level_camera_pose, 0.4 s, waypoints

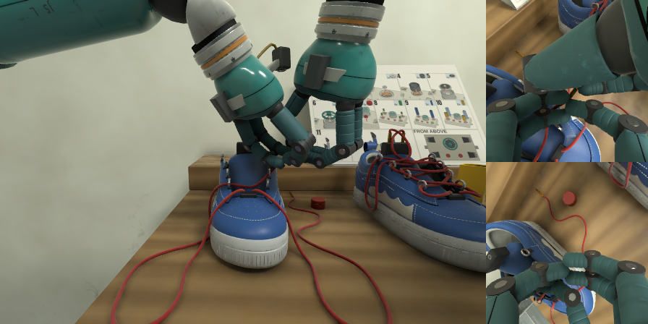R 91 47 297, -9 92 38, 68 33 -65, 0, tips 0 -7 129, 12 4 129, -12 5 130. L 64 53 293, 52 79 32, 52 0 -85, 0, tips 0 7 130, 12 -6 131, -12 -3 130. Base. Head 0 10. Camera 158, 0 17 98, 100 0 0
R523512324491592538568533435000t500500500i500500500m500500500 L516513323552579532552500415000t500500500i500500500m500500500 B500500500 E500500

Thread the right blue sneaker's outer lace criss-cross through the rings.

R523512324491592538568533435005t500495500i500506500m500505500 Lt500497498i500505498m500501500 E501500
